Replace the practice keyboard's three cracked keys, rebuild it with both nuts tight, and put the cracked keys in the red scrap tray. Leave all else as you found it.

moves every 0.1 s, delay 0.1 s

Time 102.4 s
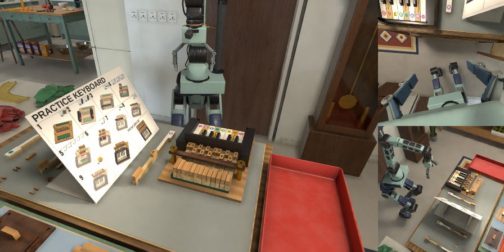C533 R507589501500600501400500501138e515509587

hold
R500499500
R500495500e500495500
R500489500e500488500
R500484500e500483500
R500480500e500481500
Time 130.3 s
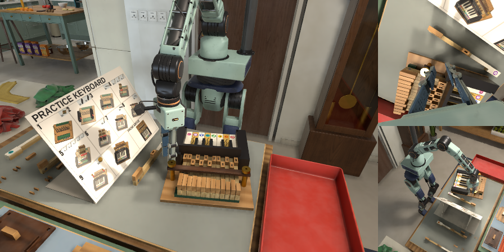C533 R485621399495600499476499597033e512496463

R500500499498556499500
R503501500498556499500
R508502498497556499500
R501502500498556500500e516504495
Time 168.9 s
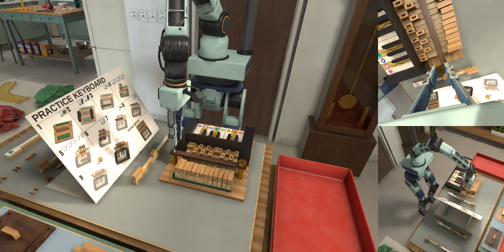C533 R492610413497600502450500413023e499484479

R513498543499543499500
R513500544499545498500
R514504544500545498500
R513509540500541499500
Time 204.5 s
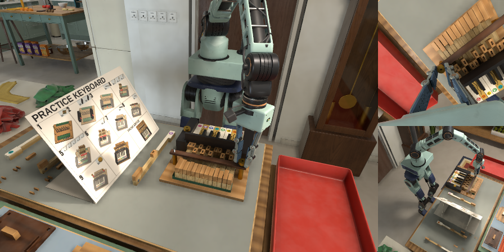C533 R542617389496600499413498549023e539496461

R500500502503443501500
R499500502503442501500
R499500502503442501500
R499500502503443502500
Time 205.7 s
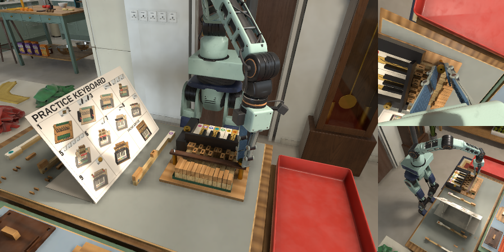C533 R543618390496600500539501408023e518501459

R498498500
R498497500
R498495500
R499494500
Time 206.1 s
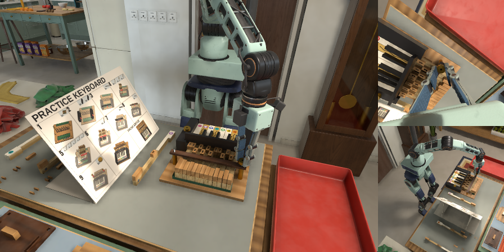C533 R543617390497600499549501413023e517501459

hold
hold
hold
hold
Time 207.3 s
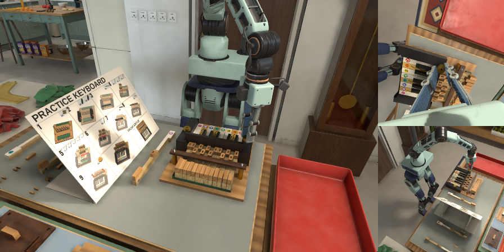C533 R551610414499600499518499402023e521482473

R509517526501510499500
R504521512501506499500
R501515503
hold
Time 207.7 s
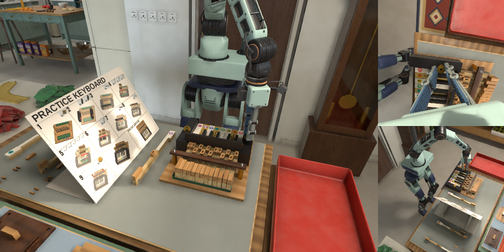C533 R553618421500600500507500400023e523483473

hold
hold
hold
R500502499
R500504499500501501500
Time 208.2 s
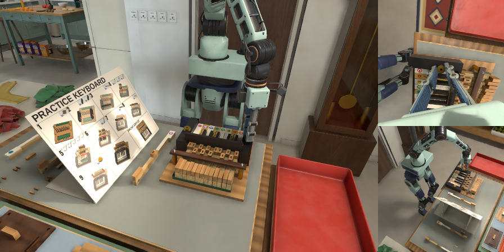C533 R553617422500600500508500400023e523483473

R501505499
R501505500
R500505500
R499504500
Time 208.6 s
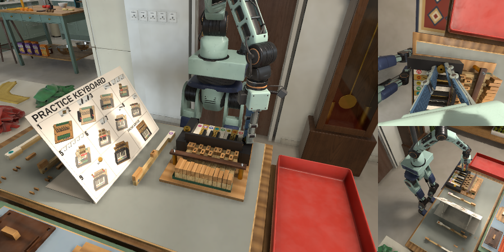C533 R553620421500600500507500400023e525484471

R500500500
hold
hold
hold
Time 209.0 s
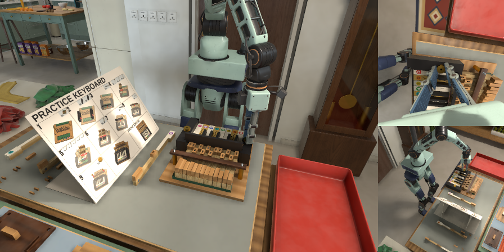C533 R553620421500600500507500400023e525484471

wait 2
R499500499500500500514
R499500499500500500513
R500500500
hold
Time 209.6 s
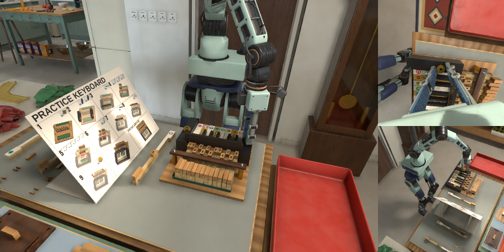C533 R553620421500600500507500400034e524484471

hold
hold
R499487499
R495475496500502500500
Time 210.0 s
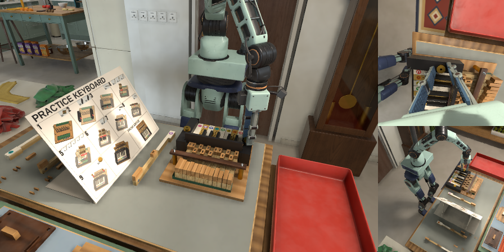C533 R553619421500600500507500400036e524484471

R481477486500507500500
R467488474500511500503
R459496468501514499503
R457499467500516499503
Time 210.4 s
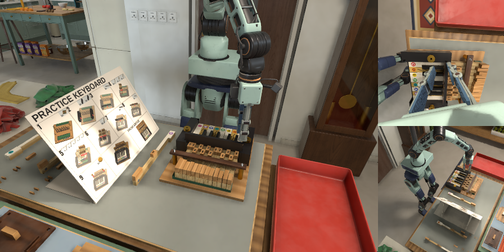C533 R543611413500600500495500400038e520482474

R457500467500516500495
R459502468500514501500
R468508474500511500500
R478514483499507500500
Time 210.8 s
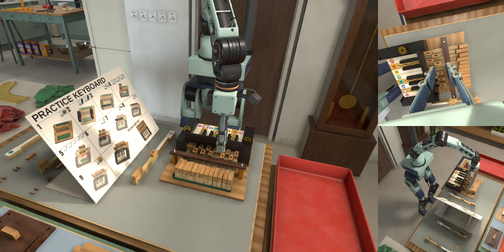C533 R524612398501600501471501404034e512491468

R490510492499503501500
R497503498499501501500
hold
hold
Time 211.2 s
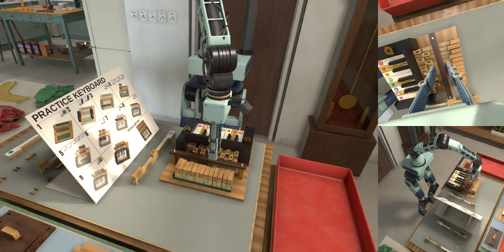C533 R521615396500600500468500405034e511493466

R500508500500500500496
R501515500
R501517500
R501514500
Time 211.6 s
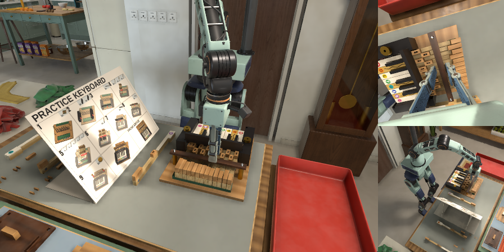C533 R521620396500600500468500405030e511495464

R500508500
R500503500
hold
R500500500500500500478
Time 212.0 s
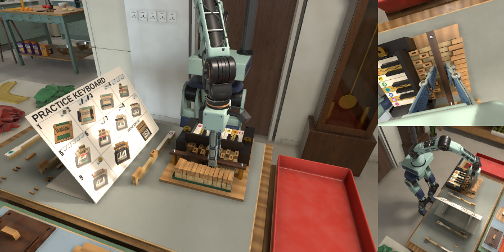C533 R521622397500600500468500405030e511497464

hold
hold
hold
hold
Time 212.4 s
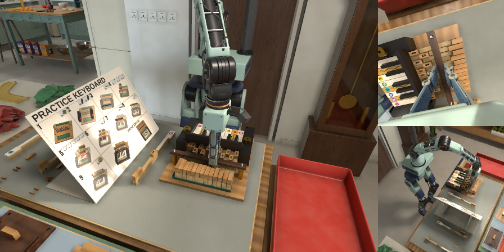C533 R521622396500600500468500405019e511497464

hold
hold
hold
R500493500
R500485499
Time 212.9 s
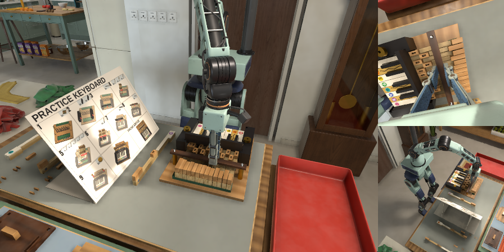C533 R521622397500600500468500405019e511496464

R497479494
R492478486
R485486473
R479495461
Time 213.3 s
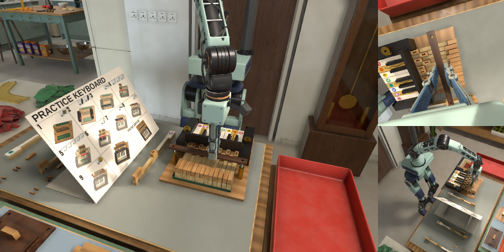C533 R520614393500600500468500405019e511494465

R476502456
R476507456
R481518466
R487529475
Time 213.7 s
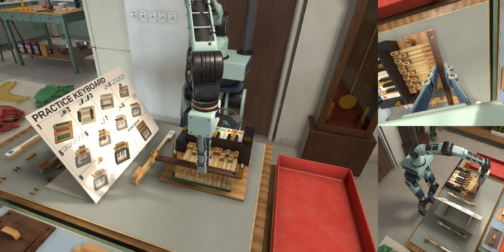C533 R509614374501600501469501405019e509516454

R493534487
R498532495
R500530499
R500526500
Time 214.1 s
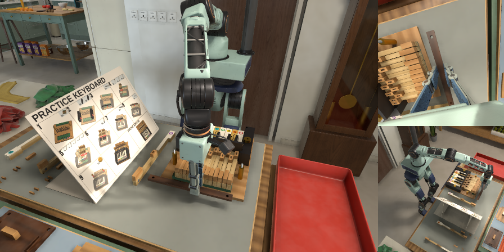C533 R507627369500600501469501405019e510526451

R500516500
hold
hold
hold
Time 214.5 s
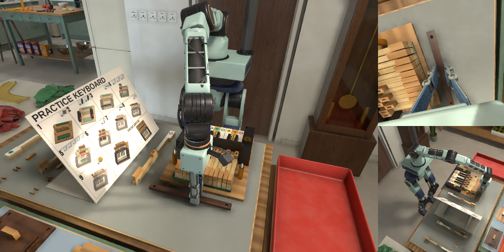C533 R507634369500600500469500405019e510530450

hold
R500501500
R500503500
R500505500
R500505500
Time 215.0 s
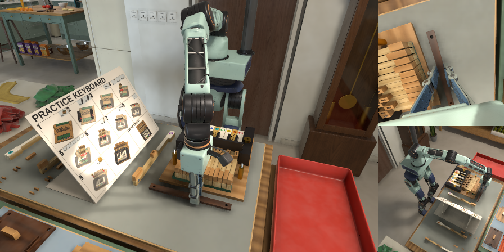C533 R507635369500600500469500405019e510531450

R500505500
R500504500
R500504500
R500500500
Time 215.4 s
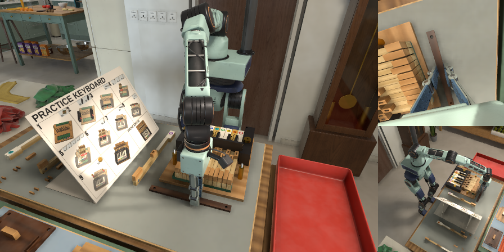C533 R507636369500600500469500405019e510532449

hold
hold
hold
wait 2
R500500500500500500514
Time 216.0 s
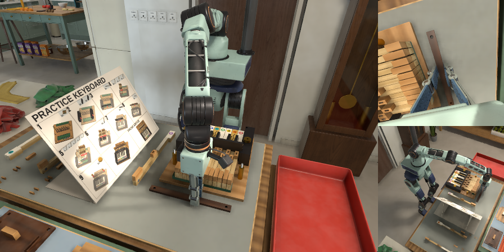C533 R507636369500600500469500405019e510532450

R500500500500500500511
hold
hold
hold
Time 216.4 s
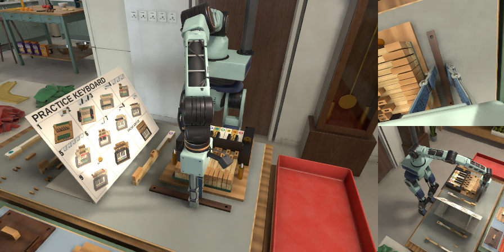C533 R507636369500600500469500405030e510532450

hold
R500489500
R500477500
R500471500
R500470501500500500505
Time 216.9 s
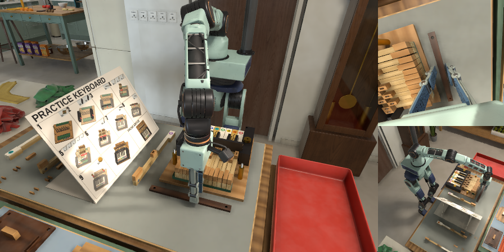C533 R507628369500600500469500405030e510526451

R502465506
R505462514
R509468527500500500497
R513479538
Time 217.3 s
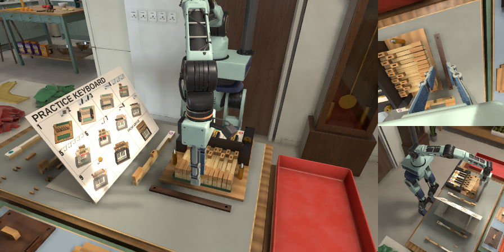C533 R508615373500600499468499405035e509515454

R515489544
R515496546
R515500548
R515500547
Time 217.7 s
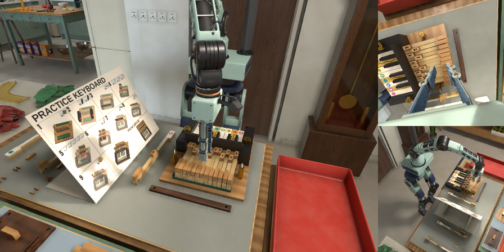C533 R514611393500600499468499405032e509495466

R515500547
R514500545
R512503538
R509505526
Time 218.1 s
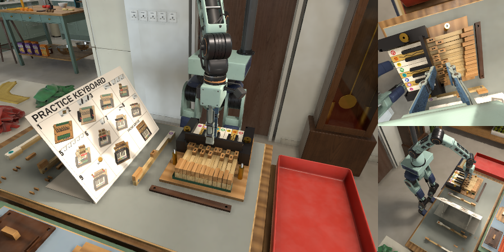C533 R521611414500600499468499405032e512481478

R505504514
hold
hold
hold
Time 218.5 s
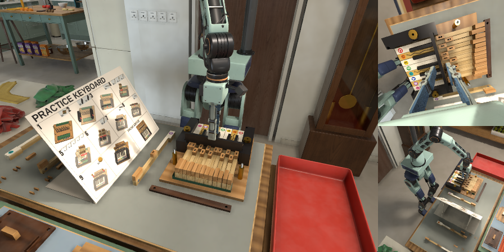C533 R522612418500600500468500405032e513479479

R500507500501500500496
R500515499
R500517499
R500514499
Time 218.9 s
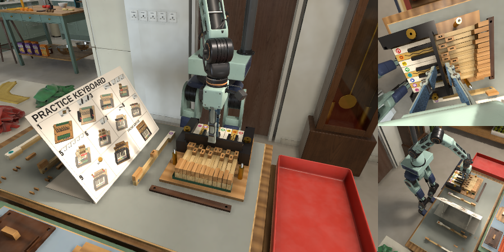C533 R522616418500600501468501405028e512481477

R500508500
hold
hold
R500500501500500500472
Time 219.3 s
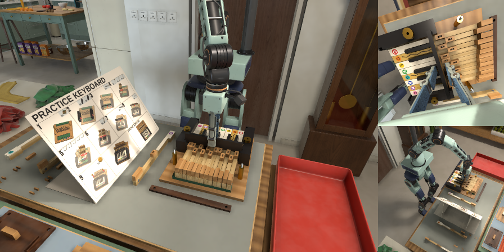C533 R522619418500600500468500405028e512483475

hold
R500500500
hold
hold
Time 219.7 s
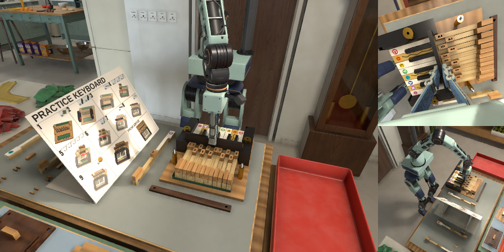C533 R522619418500600500468500405010e512483475

hold
hold
hold
R500492500
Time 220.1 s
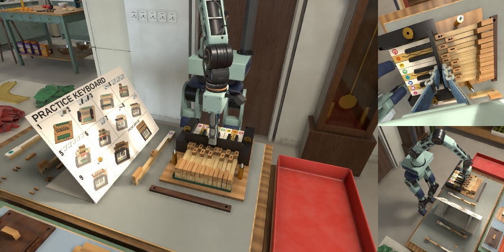C533 R522619418500600501468500405009e512483475

R501485499500501500500
R505480492500508500500
R510481484500517500500
R515489476500524500500
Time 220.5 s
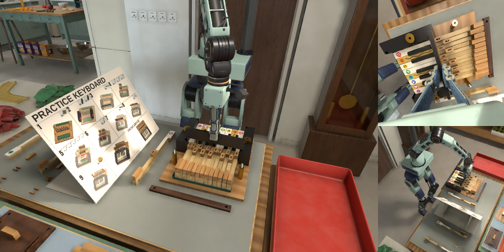C533 R525612414500600500456500410009e515481476

R518497470500529500500
R519500469500531499500
R518500471500531500500
R517500473500531500500
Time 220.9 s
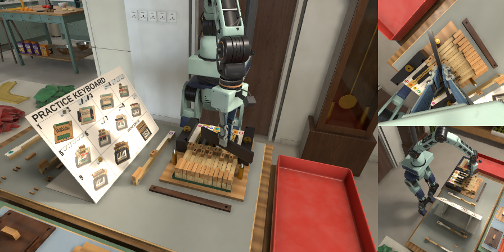C533 R531611403500600501425501434009e521485471

R517501473499530500500
R517500472499531500500
R517500473500531500500
R518500472500531500500
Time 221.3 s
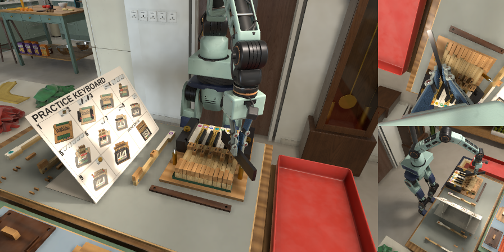C533 R539611391500600501403500475009e529492464

R518502471499531500500
R517510472499530500500
R515520476499528500500
R509528485499518499500
